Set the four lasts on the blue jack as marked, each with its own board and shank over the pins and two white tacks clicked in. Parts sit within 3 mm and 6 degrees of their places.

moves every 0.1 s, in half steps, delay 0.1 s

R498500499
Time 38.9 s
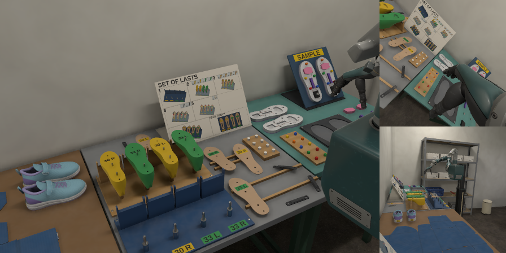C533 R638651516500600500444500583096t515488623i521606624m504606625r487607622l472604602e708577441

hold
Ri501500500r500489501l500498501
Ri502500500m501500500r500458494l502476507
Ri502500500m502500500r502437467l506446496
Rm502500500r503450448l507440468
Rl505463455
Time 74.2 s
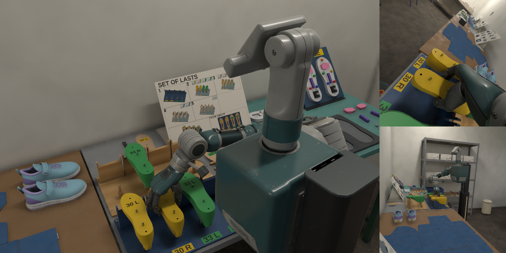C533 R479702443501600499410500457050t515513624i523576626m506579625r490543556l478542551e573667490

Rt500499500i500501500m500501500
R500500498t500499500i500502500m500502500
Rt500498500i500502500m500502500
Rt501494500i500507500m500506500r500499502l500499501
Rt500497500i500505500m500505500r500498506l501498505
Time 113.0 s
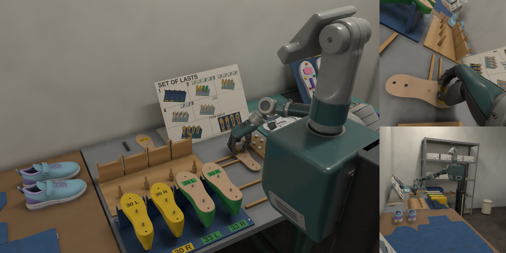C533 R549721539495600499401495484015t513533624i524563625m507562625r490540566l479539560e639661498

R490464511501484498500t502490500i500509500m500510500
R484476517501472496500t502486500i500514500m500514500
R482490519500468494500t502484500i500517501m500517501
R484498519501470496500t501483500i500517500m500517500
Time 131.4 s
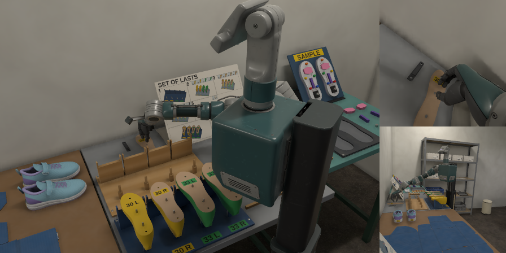C533 R449720566498600505457495590016t515531625i524562625m506562625r490540566l479539559e545671535

R501522498
R499514496
R499506496
R501504496500504500500
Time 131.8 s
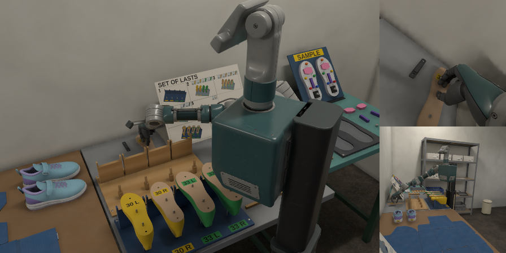C533 R449724565498600505457495590016t514531625i524562625m506562625r490540566l479539559e545672534

R495504489500514500500t501500499
R489504480502526500500e464504487
R485504475502534500500
R485502475502536500500
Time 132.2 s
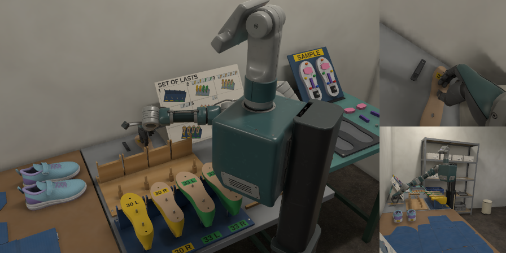C533 R447724563498600505470495595014t514533623i524562625m506562625r490540566l479539559e541673532

R485502475500536500500t502497501
R485502475500536500500
R487502474502536500500t502496502
R488502476502532500500t502495502
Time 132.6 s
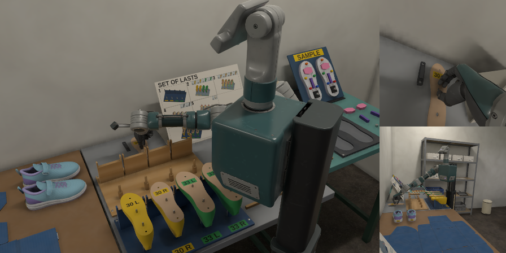C533 R444724559499600505496495600013t515534623i524562625m506562625r490540566l479539559e531675527

R492502484500520498500
Rt501494502
Rt501494502
hold
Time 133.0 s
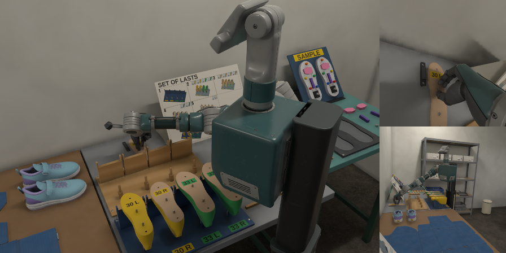C533 R442724557501600505508495600014t516533624i524562625m506562625r490540566l479539559e524675523

R501502496t501494501
R501490496t500494501
R499478496
R500472498t499500500
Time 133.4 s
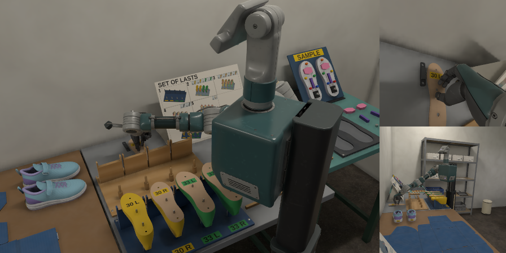C533 R442723556501600505508495600019t516528625i524562625m506562625r490540566l479539559e524674523

R501476498t499503499
Rt499504499
hold
hold
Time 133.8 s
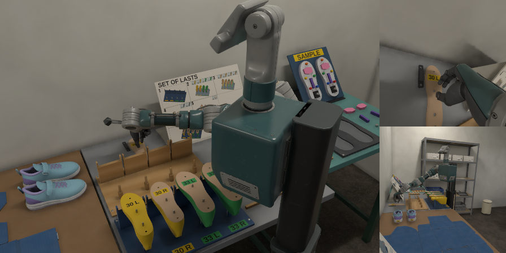C533 R442719557501600505508495600017t515531625i524562625m506562625r490540566l479539559e524673524

hold
Ri500501500
Rt500496501i500507502m499497498
Rt499483502i498518503m499486486
Rt500472502i496532501m499480467
Rt500464498i495530498m500488460
Rt501473496i495524495m501497467
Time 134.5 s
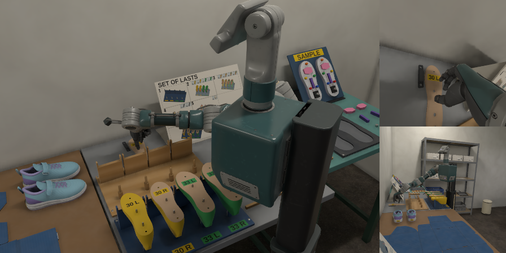C533 R442719557501600505508495600034t514515627i522582629m505547608r490540566l479539559e524673524

Ri495512496m501501483
hold
hold
Rm500500499
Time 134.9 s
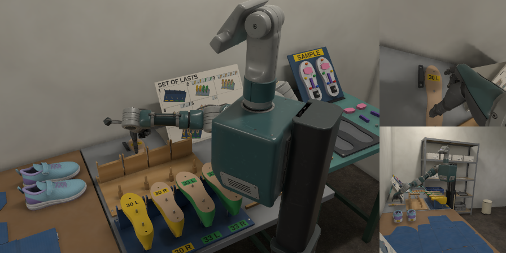C533 R442719557501600505508495600071t515489623i516605624m506544575r490540566l479539559e524673524

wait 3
R501498496500486500500t500506501i500495501
R500498494500472500500t500511501i500486502
R502498493500466500500t500514501i500483496e533498523
R500498492498464500500t500512496i500485492
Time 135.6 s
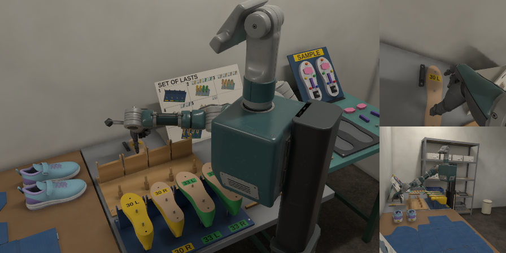C533 R442719556500600505498495600062t515494624i515599625m506544574r490540566l479539559e527674526

R500498492498464500500t500511490i501488485
R500498492498466500500t500511484i500496492
R500498494498466500500t500506489i500497493
R500498494498466500500t499503499i500497498m500500499
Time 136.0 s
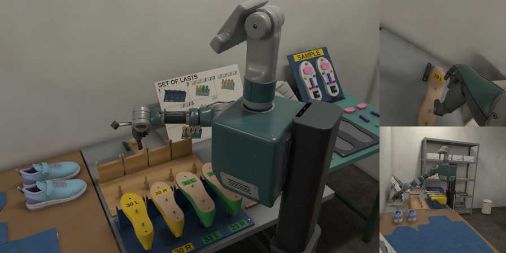C533 R442719555499600504472496596036t516511615i516580612m506544574r490540566l479539559e534673530

R500498494498466500500t500501498i500499498m500499500
R500498494500466500500m500499500
R500498494500466500500m500500501
R500500492498466500500e523486517
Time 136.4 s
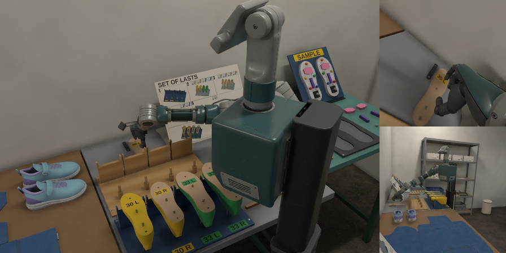C533 R442719554498600503448496585032t516514609i516579609m506543574r490540566l479539559e541672533

R500498492498466500500
R500498494498466500500
R500498494498466500500
R500498494500466500500
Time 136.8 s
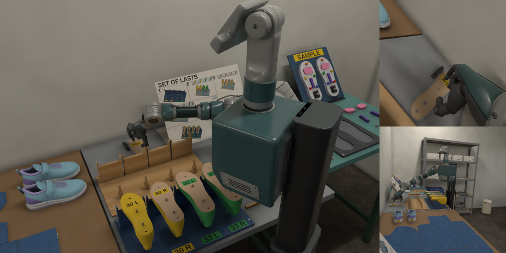C533 R442719553498600502427497569032t516514608i516579609m506544575r490540566l479539559e545670536

R500498494500466500500
R500498494498466499500
R499498494498466499500
R498498492500466500500
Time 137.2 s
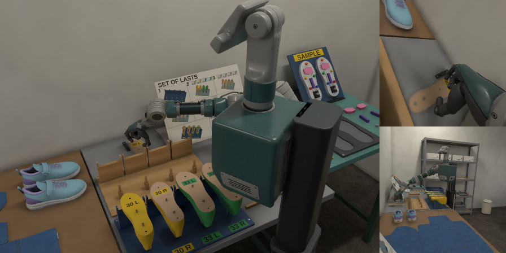C533 R442719552499600501412498548032t516514608i516579609m506544575r490540566l479539559e548667538

R500498494500466500500
R502498493500466500500
R500498492500466500500
R500498492500468498500
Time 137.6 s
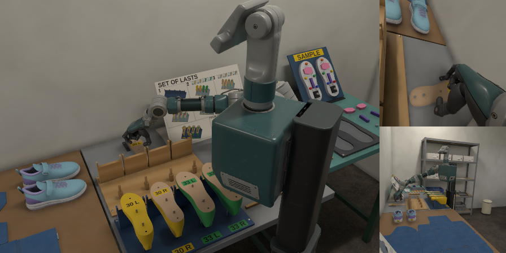C533 R442719551499600500403499523032t516514608i516579609m506544575r490540566l479539559e549665540

R499498494498480499500
hold
hold
hold
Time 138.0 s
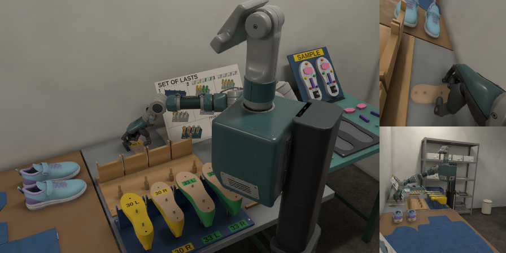C533 R442719550500600499400500508032t516514608i516579609m506544575r490540566l479539559e548664540

R503502497502486500500
R506506499502472500500e495490503
R504508501500466500500
R504508501500466500500
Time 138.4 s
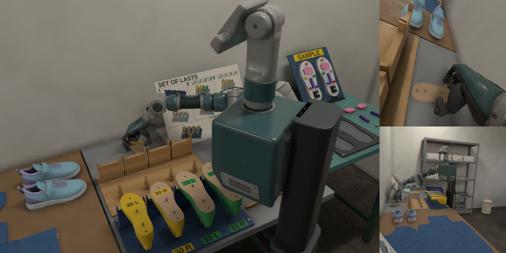C533 R442720550500600500400500498032t516514608i516579609m506544575r490540566l479539559e548663540

R506510499500468500500
R506514499500468500500
R506522499500472500500
R504528499500480500500
